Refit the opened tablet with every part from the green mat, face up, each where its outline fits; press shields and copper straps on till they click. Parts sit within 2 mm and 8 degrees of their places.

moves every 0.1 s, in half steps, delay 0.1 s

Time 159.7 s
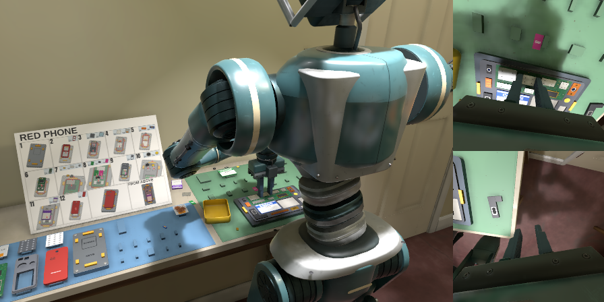C526 R610648504500600499570501571027e675558492 L539661496502600498591499541024e475605453

L501506498
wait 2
L500500500
hold
L500500500500500500500
hold
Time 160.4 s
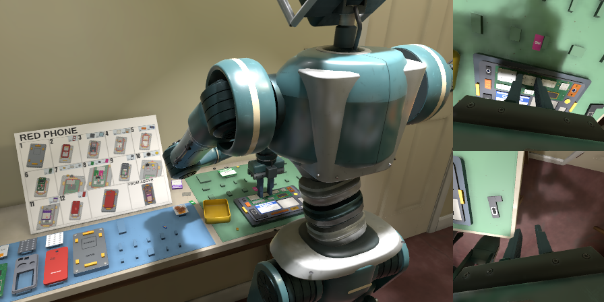C526 R610648504500600499570501571027e675558492 L538661496502600499591499540024e475606453

L500500500500500500514
L500500500498500499503
L500494500
L499484502
L492472512
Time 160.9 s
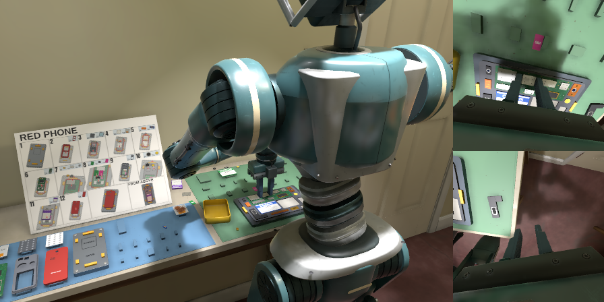C526 R610648504500600499570501571027e675558492 L538660496502600499591498540027e474605453

L475470534
L455474557500500500540
L442480572500500500540
L436486579502500501540
L435490583501500502534
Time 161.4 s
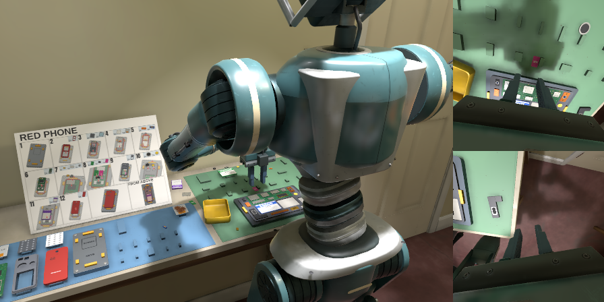C526 R610648504500600499570501571027e675558492 L529654508503600498592498540042e472599457

L437494583
L437496583
L437502577e513466531
L442506572
L452512561
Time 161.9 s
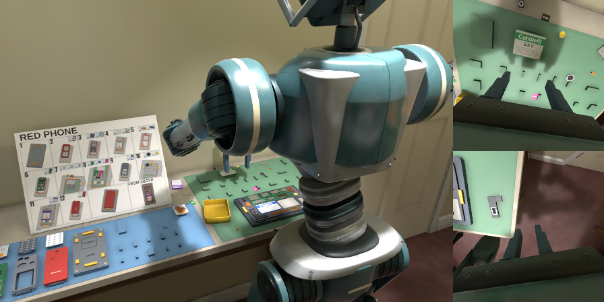C526 R610648504500600499570501571027e675558492 L513654529502600498592499540071e476591465

L471518541
L483518522
L493510508
hold
hold
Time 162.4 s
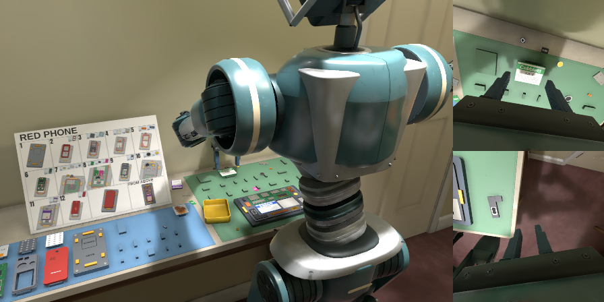C526 R610648504500600499570501571027e675558492 L507658537502600498592499540071e480589468

hold
L500516500
L499530502502502501500
L502530501
L502522501
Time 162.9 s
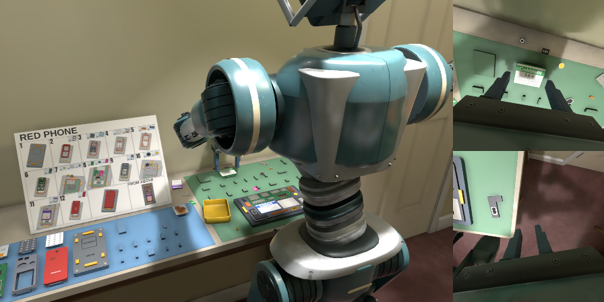C526 R610648504500600499570501571027e675558492 L507661537502600499592499539071e482591468

L500512500
L500506500
hold
hold
L500500500500500500460
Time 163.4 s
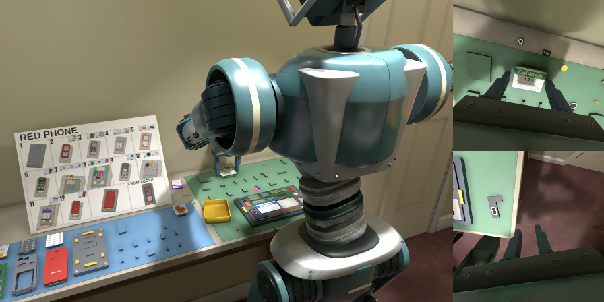C526 R610648504500600499570501571027e675558492 L508664537502600499592499539071e483592468

L500500500500500500460
L500500500500500500460
L500500500500500500490
L500500500500500500490
L500500500500500500490
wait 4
L501488498
L506476494
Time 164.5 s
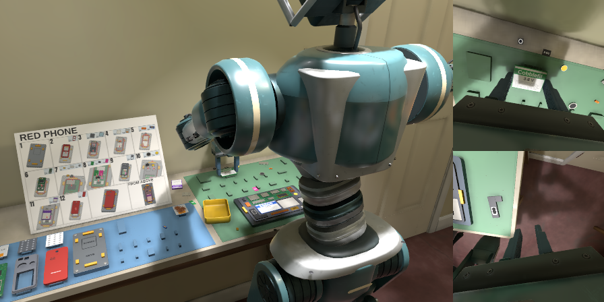C526 R610648504500600499570501571027e675558492 L508664537502600499592499539061e482591467

L525472474
L547478454
L563486436498500499500
L570490429e482520478
L571494425e487520479
